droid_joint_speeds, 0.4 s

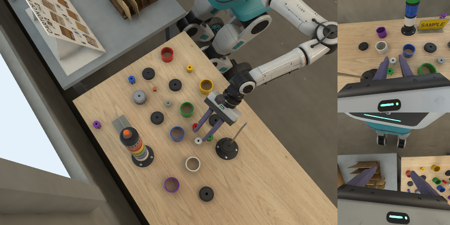R joints 128 4 -83 90 -51 98 -89, 300 53 297, 0 0 -100, 0 100 0, 128. L joints 80 107 -91 110 -115 39 35, 446 606 77, 67 22 -71, 32 -95 0, 37. Torso joints 201. Base. Camera 632 824 1132, -10 -31 -94, -91 41 -4

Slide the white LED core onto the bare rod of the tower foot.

[0.00, 0.00, 0.00, 0.00, 0.00, 0.00, 0.00, 0.00, -0.03, -0.06, -0.06, -0.07, -0.10, -0.07, 0.10, 0.71, 0.000, 0.000, 0.000, 0.000]
